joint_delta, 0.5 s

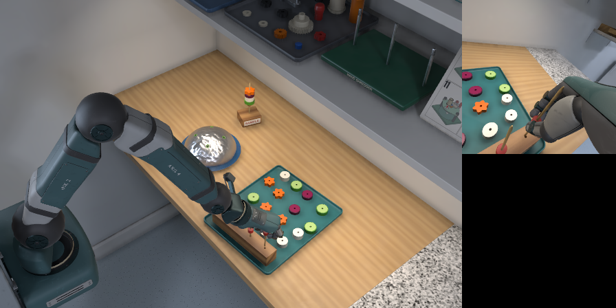R joints 24 27 121 -9 31, 565 -196 121, 24 23 -94, 66 -75 -1, 8, tips 16 35 124, 21 57 125, 4 59 126. Torso joints 676. Camera -37 -920 1316, 40 59 -70, 82 -57 -1

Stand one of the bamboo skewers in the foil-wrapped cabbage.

R449397481627495492t499506498i500498499m500495498
